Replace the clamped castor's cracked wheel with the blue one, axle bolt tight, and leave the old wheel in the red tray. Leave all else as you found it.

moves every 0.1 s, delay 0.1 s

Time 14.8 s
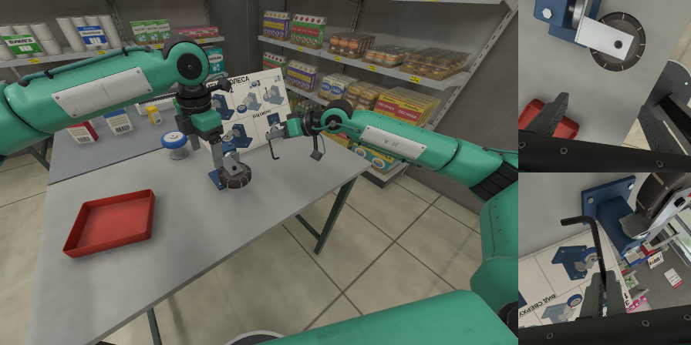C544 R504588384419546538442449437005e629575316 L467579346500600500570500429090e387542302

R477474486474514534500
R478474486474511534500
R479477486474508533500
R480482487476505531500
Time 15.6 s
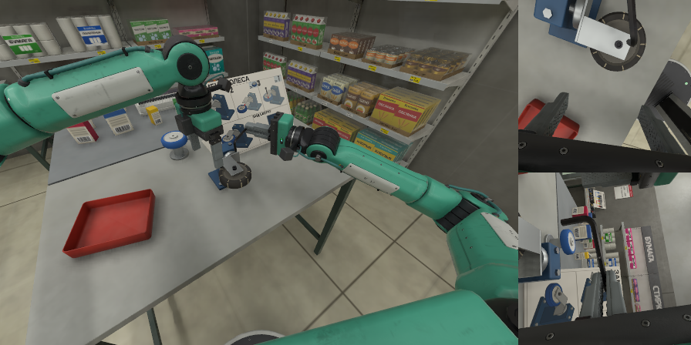C544 R490577375410501543498400498005e622601314 L467579346500600500570500429090e387542302

R499521499e500507495
R499512498e500503498
Re499500500
R499501499
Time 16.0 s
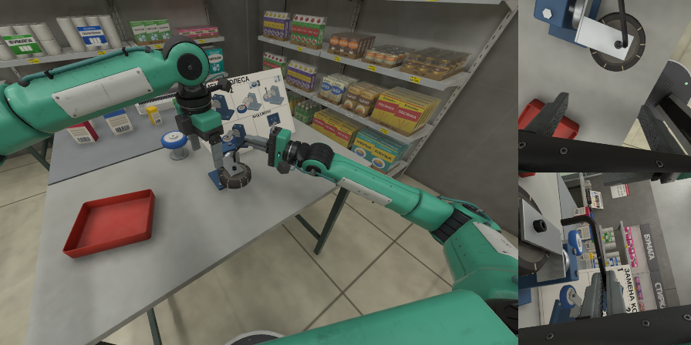C544 R489587374410500543500400500005e621606310 L467580346500600500570500429090e387542302

hold
hold
hold
R499501499
R498503499
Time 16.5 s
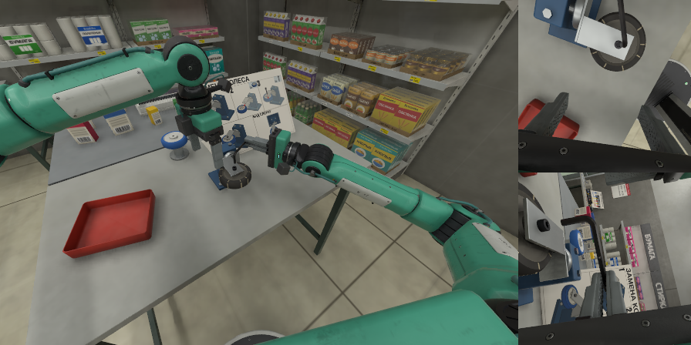C544 R489587375410500543500400500005e621606310 L467580346500600500570500429090e387543302

R498504499
R498504499
R498504499
R498504498
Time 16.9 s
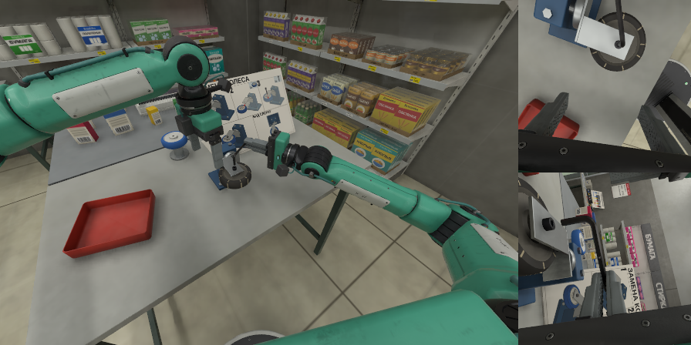C544 R488589375410500543500400500005e620607310 L467580346500600500570500429090e387543302

R499503498
R499503499
hold
R499501499
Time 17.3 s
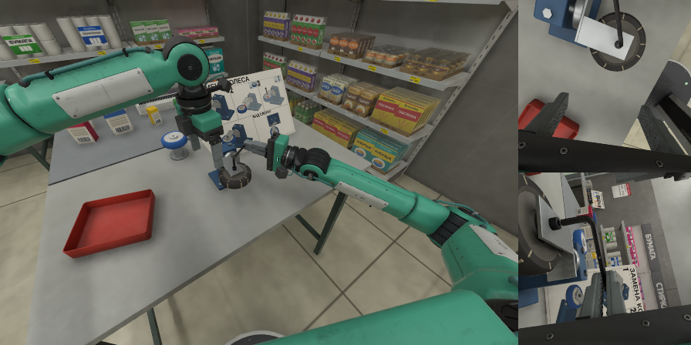C544 R488591375410500543500400500005e620608310 L467580346500600500570500429090e387542302

R499500498
hold
R500499498
hold
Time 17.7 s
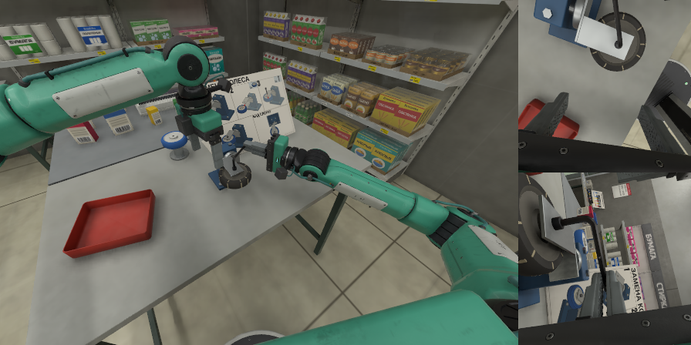C544 R488591375410500543500400500005e620608310 L467580346500600500570500429090e387542302

R500500499
R499501499
R499502499
R499502499
hold
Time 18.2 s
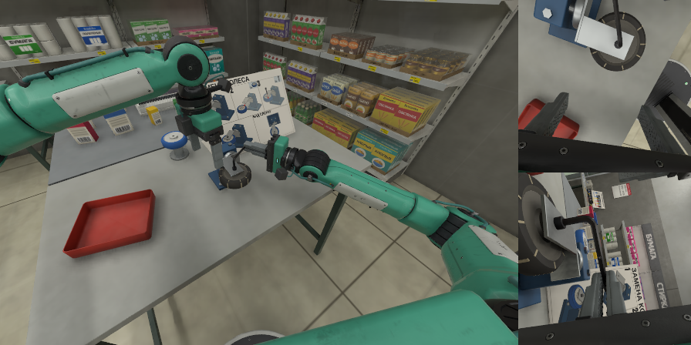C544 R488592375410500543500400500005e620608310 L467580346500600500570500429090e387543302

hold
R500499498500501500517
hold
R499499499500500500500
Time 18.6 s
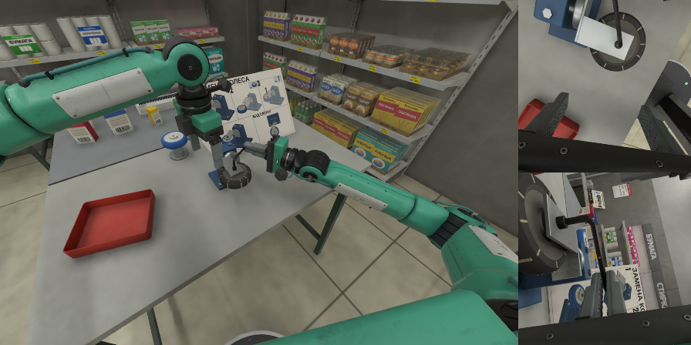C544 R488592375410500543500400500023e620610309 L467580346500600500570500429090e387543302

R499499499
R499499499
R497499500
R495499501
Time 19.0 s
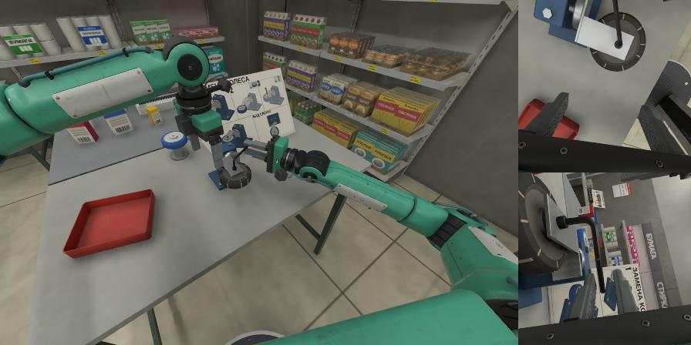C544 R488592375410500543500400500022e620609309 L467580346500600500570500429090e387543302

R495499500
hold
hold
hold
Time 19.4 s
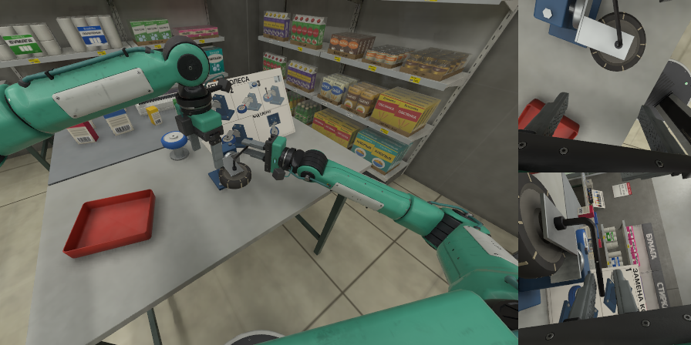C544 R487592376410500543500400500022e618610310 L467580346500600500570500429090e387542302

R500499499500500500477
hold
hold
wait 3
R497499498501498500500e503485508
